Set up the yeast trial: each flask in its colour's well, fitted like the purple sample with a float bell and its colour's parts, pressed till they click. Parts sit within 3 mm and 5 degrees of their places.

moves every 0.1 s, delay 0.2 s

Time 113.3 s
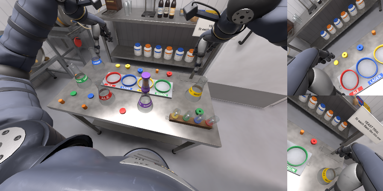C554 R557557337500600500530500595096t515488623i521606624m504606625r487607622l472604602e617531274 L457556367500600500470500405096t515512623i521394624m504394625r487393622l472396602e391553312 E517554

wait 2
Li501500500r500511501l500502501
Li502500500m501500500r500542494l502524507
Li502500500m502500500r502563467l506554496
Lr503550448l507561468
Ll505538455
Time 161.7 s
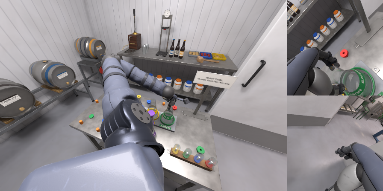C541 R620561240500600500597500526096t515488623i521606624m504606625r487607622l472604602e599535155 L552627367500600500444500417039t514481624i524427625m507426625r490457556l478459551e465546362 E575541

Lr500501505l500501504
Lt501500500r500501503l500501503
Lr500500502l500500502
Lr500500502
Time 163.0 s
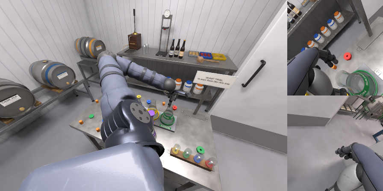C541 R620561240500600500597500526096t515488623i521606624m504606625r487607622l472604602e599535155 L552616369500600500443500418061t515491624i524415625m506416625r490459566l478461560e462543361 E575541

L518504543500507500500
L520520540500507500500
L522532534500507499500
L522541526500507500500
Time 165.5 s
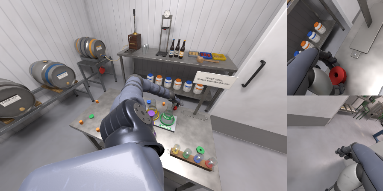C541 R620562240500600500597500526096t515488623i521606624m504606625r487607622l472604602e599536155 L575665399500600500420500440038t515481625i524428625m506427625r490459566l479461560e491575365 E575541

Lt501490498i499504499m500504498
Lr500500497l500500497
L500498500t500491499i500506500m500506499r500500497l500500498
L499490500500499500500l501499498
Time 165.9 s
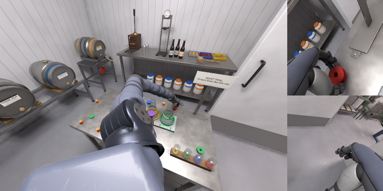C541 R620562240500600500597500526096t515488623i521606624m504606625r487607622l472604602e599536155 L575665399500600500420500440038t515479624i524427625m506425625r491459563l479461557e491575365 E575541

L498480501500496500500m500506499r499500497l501499498
L494468505500491500500t501494499i499503499m500504499l500499498
L488460508500486500500r500499497l500500498
L481458512500483500500t501492499l500500498
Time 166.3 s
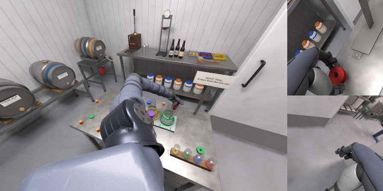C541 R620562240500600500597500526096t515488623i521606624m504606625r487607622l472604602e599535155 L575662399500600500421500438037t515480624i524428625m506426625r490459560l479460554e489572365 E575541

L475461514500482500500t501491499i500504500r500499498l500499498
L471465515500482500500t501490498m500505499
L469468514499481500500t500489498i500505499r499499499
L466470512499481500500t500493499i499503499m500504499
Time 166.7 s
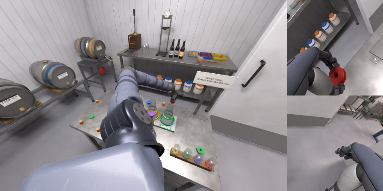C541 R620562240500600500597500526096t515488623i521606624m504606625r487607622l472604602e599536155 L567645404500600500438500422037t515480624i524428625m506426625r490459557l479459552e481563366 E575541

L465472511500482500500t500494499r500499499
L464473509500482500500
L463475507500481500500r500499500e479482493
L462476506500481501500
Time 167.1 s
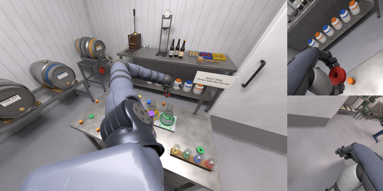C541 R620562240500600500597500526096t515488623i521606624m504606625r487607622l472604602e599536155 L553632409500600500462500408037t515480624i524428625m506426625r490458556l478458551e472552365 E575541

L461478504500481501500t501491498i500504499m500505499
L460479502500482500500t501490498
L459480501499482500500t501491499
L457481500499481500500t501493499i499503500m500504499r500500499
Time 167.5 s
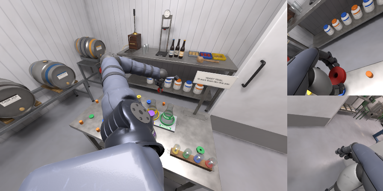C541 R620562240500600500597500526096t515488623i521606624m504606625r487607622l472604602e599535155 L537621412500600500489500401037t515480624i524428625m506426625r490457556l478458551e463544361 E575541

L456483498500481500500
L455486497500482501500
L453487496500482501500
L452489495499481500500
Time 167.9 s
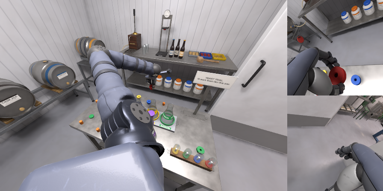C541 R620562240500600500597500526096t515488623i521606624m504606625r487607622l472604602e599535155 L519614412501600500517500401037t515480624i524428625m507426625r490457556l478458551e454535356 E575541

L450491494499481500500
L448494493500482501500
L447497491500482501500
L447500491500481500500
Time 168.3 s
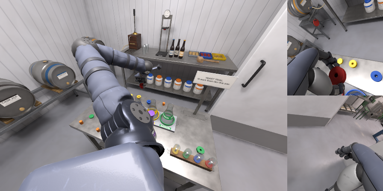C541 R620562240500600500597500526096t515488623i521606624m504606625r487607622l472604602e599535155 L498609410501600500543500410037t515480624i524428625m507426625r490457556l478458551e446527348 E575541

L448502491500481500500e485493482
L451505491500483501500
L457507492499485501500
L469508494499489500500
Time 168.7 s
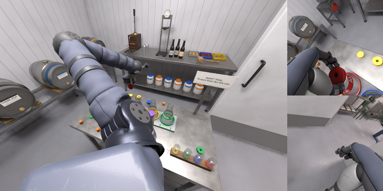C541 R620562240500600500597500526096t515488623i521606624m504606625r487607622l472604602e599535155 L476609407501600500566500425037t515480624i524428625m507426625r490457556l478458551e439522340 E575541

L482508496500493500500
L492505498
hold
hold
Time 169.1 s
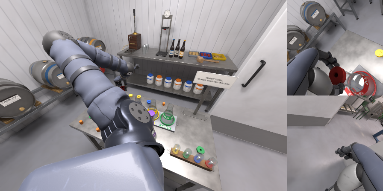C541 R620562240500600500597500526096t515488623i521606624m504606625r487607622l472604602e599535155 L462612404501600500578499437037t515480624i524428625m507426625r490457556l478458551e437521336 E575541

hold
L501505500t500492499i500504499
L502511500500500501500m499505499
L502513500t500491499
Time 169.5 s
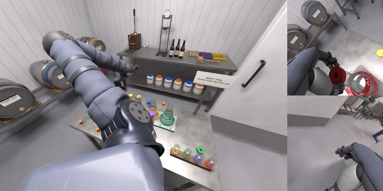C541 R620562240500600500597500526096t515488623i521606624m504606625r487607622l472604602e599535155 L461613404500600500578500438037t515480624i524428625m507426625r490457556l478458551e436521336 E575541

L501512500t501488498i499505499m500506499r500500501
L500510500t502478495i499510498m500510497l500500501
L499508500t503470490i498514496m500515495
L500508499
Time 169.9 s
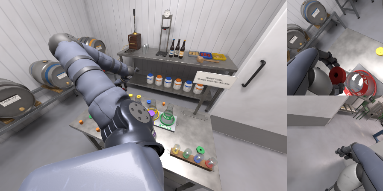C541 R620562240500600500597500526096t515488623i521606624m504606625r487607622l472604602e599535155 L462617404499600500578500438037t515479624i524428625m506427625r490457556l478458551e438523338 E575541

L500508499t503469490i498516496m499517494r500500499l500500499
L500508499
L500511499t503466488i498518495m500519494
L500514499t504462485i498521494m500521493
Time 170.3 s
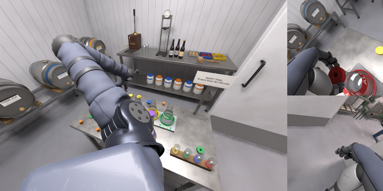C541 R620562240500600500597500526096t515488623i521606624m504606625r487607622l472604602e599535155 L462620404499600500578501438034t515478624i524429625m505427625r490457556l478458551e438524340 E575541

L500517499t505458482i497522494m500522492
L500517498
L500518499
hold
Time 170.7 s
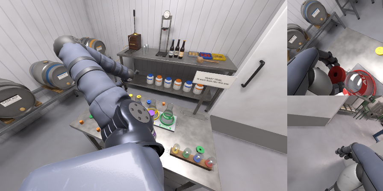C541 R620562240500600501597500526096t515488623i521606624m504606625r487607622l472604602e599536156 L461621405499600502578502438033t516476624i525429625m506427625r490457556l478458551e439525342 E575541

L500517499
L500513499
L500509500t502468489i498517496m500517495
L500506500t500489498i499506499m500506499
L500504500t500501500i500499500m500499500
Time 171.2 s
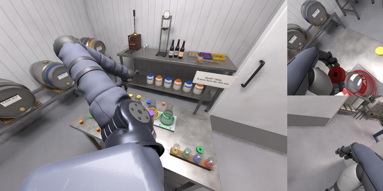C541 R620562240500600501597500526096t515488623i521606624m504606625r487607622l472604602e599536156 L461621405499600502578502438033t516476624i524429625m506427624r490457556l478458551e439525342 E575541

L500503500t500501500i500498500m500498500
Lt500502500i500497500m500497500
Lt500503500i500496500m500496500
Lt499509500i499492500m500492500r500500503l501501504
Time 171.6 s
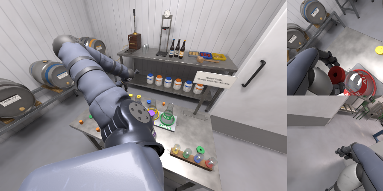C541 R620562240500600500597500526096t515488623i521606624m504606625r487607622l472604602e599535155 L462621404499600500578501438039t516479624i525427625m506425625r490457556l478458551e439524340 E575541

Lt499508500i499495500m500495500r500501504l500501503
Lt499504500m500499500r500502507l501502506
L500499500t499504500i500497500m500498500r500501504l500500503
L500491500500500499500t500504500i500495500m500497500r500500503l500500503
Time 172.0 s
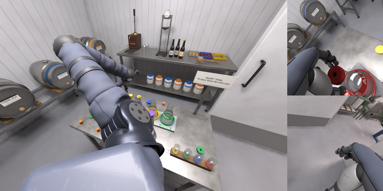C541 R620561240500600500597500526096t515488623i521606624m504606625r487607622l472604602e599535155 L462622404499600500578500438052t516486624i524420625m506418625r490458559l478459554e439525341 E575541

L501482500r500500502l500500502
L505478504t500502500
L513479510500502500500r500500502
L525484518500503500500r500500502l501500501
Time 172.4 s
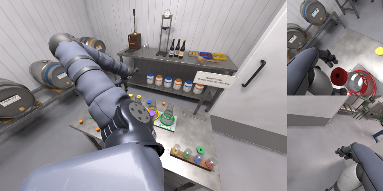C541 R620562240500600500597500526096t515488623i521606624m504606625r487607622l472604602e599535155 L462617404500600500578500438060t515491624i524415625m506416625r490459564l478460558e438523339 E575541

L537493524500505500500e514513520
L544508522500506500500r500501501e520520527
L545520518500505500500l500501501e524523529
L544530512500505500500e526525528
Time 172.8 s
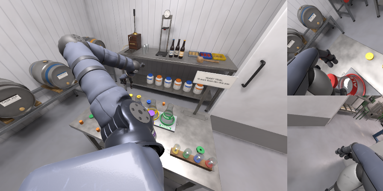C541 R620562240500600500597500526096t515488623i521606624m504606625r487607622l472604602e599535155 L474611412500600500575500433061t515491624i524415625m506416625r490459566l479460559e442524343 E575541

L542536508501505500500
L540539505501504500500
L539540504501504500500
L538541504500504500500
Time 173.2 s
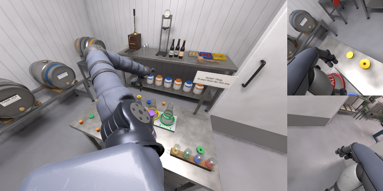C541 R620562240500600500597500526096t515488623i521606624m504606625r487607622l472604602e599535155 L493625417500600500570500428061t515491624i524415625m506416625r490460566l479461560e453535355 E575541

L537542504500503499500
L534541503500503499500
L529538503501503500500
L521530502501503500500
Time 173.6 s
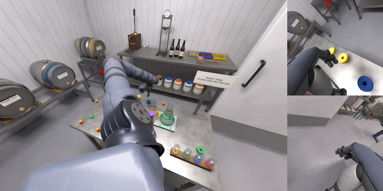C541 R620561240500600500597500526096t515488623i521606624m504606625r487607622l472604602e599535155 L507640418500600500566499425061t515491624i524415625m506416625r490460566l479461560e466548363 E575541

L513521501
L506510500
hold
hold
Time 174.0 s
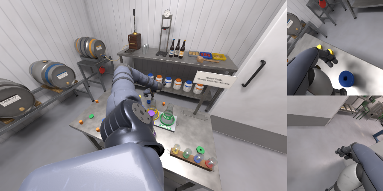C541 R620562240500600500597500526096t515488623i521606624m504606625r487607622l472604602e599535155 L517654419500600500564500423061t515491624i524415625m506416625r490460566l479461560e476559366 E575541

L499507499
L499516500t500499500i500501500
L500521500499501501500t500494500i500503500m500502500r500500499l500500499
L500520500t500496500i500504500m500503500r499500500
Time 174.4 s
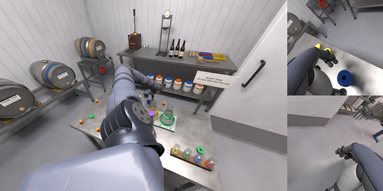C541 R620562240500600500597500526096t515488623i521606624m504606625r487607622l472604602e599535155 L517656419501600500564500423061t515491624i524415625m506416625r490460566l479461560e477560366 E575541

L500516499500500500500t500489500i500511500m500511500
L499511499t500489500i500512500m500511500l501500500
L499505500t500489500i500512500m500511500
Lt500492500i500504500m500504500r501500500
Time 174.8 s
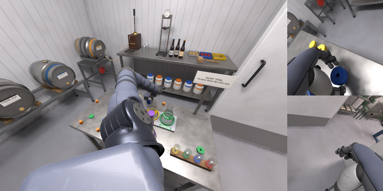C541 R620562240500600500597500526096t515488623i521606624m504606625r487607622l472604602e599535155 L517664419500600500563500422045t515483624i524423625m506423625r490460566l478461559e480564366 E575541

Lt500499500i499500500m500499500
Lt500495498i499502499m500501499r500499498l500500499
Lt501491498i499505499m500504499r500500497l500500497
Lt501490498m500505499r500500497l501500497
Lt501489498i500506499m500506499r500500497
Li500506499r500500497l501499497
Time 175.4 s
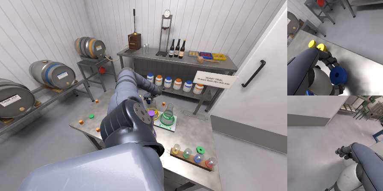C541 R620562240500600500597500526096t515488623i521606624m504606625r487607622l472604602e599535155 L517665419500600500563500422038t515480624i523427625m506427625r490460565l479461559e481565366 E575541

L500501500r500500497
Lr500500497l500500498
Li499506499r500500497l500500498
hold
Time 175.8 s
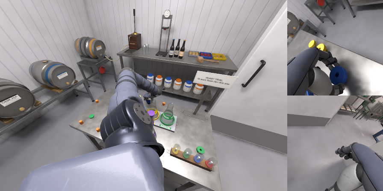C541 R620562240500600500597500526096t515488623i521606624m504606625r487607622l472604602e599535155 L517665419500600500563500422036t515479624i524428625m506428625r490460560l479460554e481565366 E575541

hold
L500491500r499499499l500499499
L500480499
L497465497
L494455492500501500500r500499499l500499499
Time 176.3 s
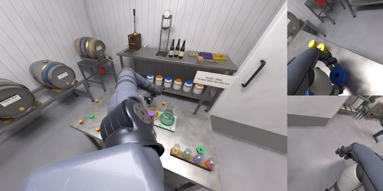C541 R620562240500600500597500526096t515488623i521606624m504606625r487607622l472604602e599535155 L517664419500600500563500422036t515479624i524428625m506428625r490460558l479460552e480564366 E575541

L490450487500502500500
L488449484500503500500
L486449483500504500500r500499499e467468487
L486449483499505500500e466471484
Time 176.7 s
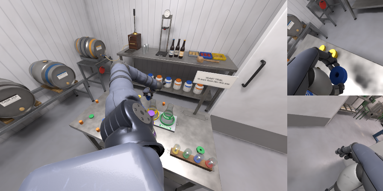C541 R620562240500600500597500526096t515488623i521606624m504606625r487607622l472604602e599535155 L514647416500600500562500422036t515479624i524428625m506428625r490459557l478459551e471553365 E575541

L485449484499506500500
L484450484499506500500
L481456480500506500500
L477465476500507500500
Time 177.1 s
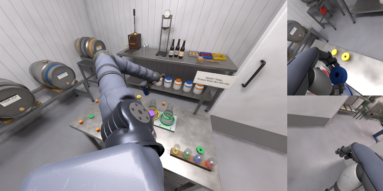C541 R620562240500600500597500526096t515488623i521606624m504606625r487607622l472604602e599535155 L509628410500600500557500418036t515479624i524428625m506428625r490458556l478459551e457540358 E575541

L472480471500507500500
L471493468499505500500
L477504475499504500500
L486509485
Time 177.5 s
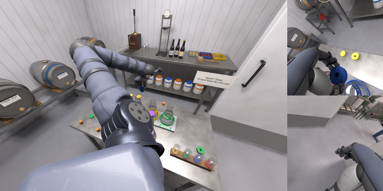C541 R620562240500600500597500526096t515488623i521606624m504606625r487607622l472604602e599535155 L498610399500600501548501412036t515479624i524428625m506428625r490458556l478459551e443528346 E575541

L494508493
hold
hold
hold
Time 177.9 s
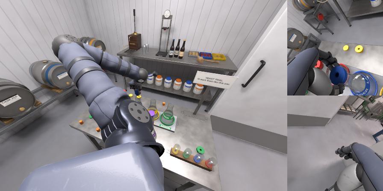C541 R620562240500600500597500526096t515488623i521606624m504606625r487607622l472604602e599535155 L492612391500600500545500410036t515479624i524428625m506428625r490458556l478459551e439524340 E575541

hold
hold
L499505500t501487498i499507499m500506498r500499500
L499511499
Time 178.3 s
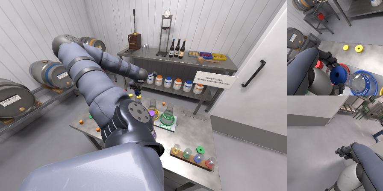C541 R620562240500600500597500526096t515488623i521606624m504606625r487607622l472604602e599535155 L492613391500600500545500411036t515479624i524428625m506428625r490458556l478459551e439524340 E575541

L499513499t501486498i499508499m500507498
L499512500t502482496i499510498m500509497
L500510500t503469490i498517496m500515495r500500501l500500501
L500508500t505457483i498523493m499520492
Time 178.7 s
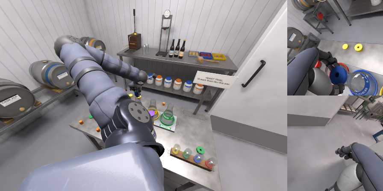C541 R620562240500600500597500526096t515488623i521606624m504606625r487607622l472604602e599535155 L491616391500600500545500411036t515479624i524428625m506428625r490457556l478459551e439525341 E575541

L500507499m499520492
L500508499t505457481i497524492m499521491r500500499
L500508499l500500499
L500511499500501500500t505457482
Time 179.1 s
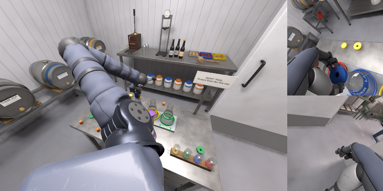C541 R620562240500600500597500526096t515488623i521606624m504606625r487607622l472604602e599535155 L491620391500600500545500411034t515478624i525429625m505429625r490457557l478459552e440527343 E575541

L499514499
L499517499
L499517499
L499518499
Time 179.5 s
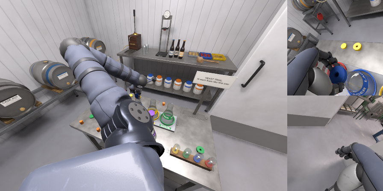C541 R620562240500600500597500526096t515488623i521606624m504606625r487607622l472604602e599536156 L491621392500600502544501410033t515477624i524428625m504430624r490457556l478459551e441527345 E575541

hold
L500516500
L500513500e500507503
L500509500t503467488i498518495m501515495e500505502
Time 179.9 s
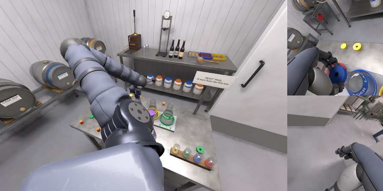C541 R620562240500600501597500526096t515488623i521606624m504606625r487607622l472604602e599536156 L491621392501600502544502410033t515477624i524429625m504430624r490457556l478459551e441527345 E575541

L500506500t501488498i499506499m501505499
L500504501t500501500i500499500m500499500
L500503500t500502500i500498500m499498500
Lt500502500i500497500m499497500
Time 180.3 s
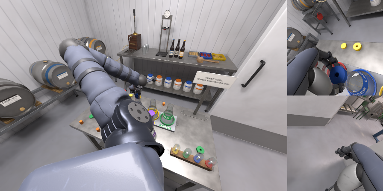C541 R620562240500600500597500526096t515488623i521606624m504606625r487607622l472604602e599536155 L491621392500600501544501410034t515478624i525428625m505430624r490457556l478459551e440528344 E575541

Lt500503500i500496500m500496500
Lt500509500i499492500m501491501r500500503l501501504
Lt500506500i499495500m501494501r500501504l500501503
Lm501496501r500502507l501502506
